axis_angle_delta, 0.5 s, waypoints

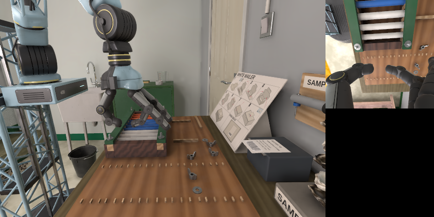R 498 -337 141, 0 0 -100, 98 -18 0, 28, tips 0 -27 158, 30 124 157, 0 25 160, -30 124 157. Camera 595 -820 322, 3 96 -27, 100 -4 -5

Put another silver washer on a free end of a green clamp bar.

position: 15.6 -11.9 -6.7; rotation: -0.73 -0.68 -0.08 0.2; gripper: 2.9; thumb: 0.0 0.0 0.0; index: 0.0 0.0 0.0; middle: 0.0 0.0 0.0; ring: 0.0 0.0 0.0
